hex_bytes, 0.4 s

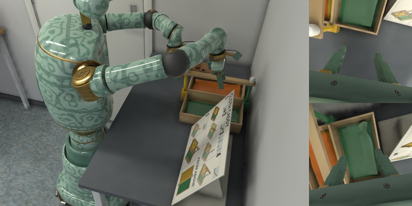R 297 742 977, 27 96 -9, -29 0 -96, 58. L 107 741 1033, 14 99 -5, -29 -1 -96, 58. Base. Camera 971, 0 66 75, 100 0 0

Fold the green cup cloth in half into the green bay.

5C08085508008008007955567F859C80080080079B800800800
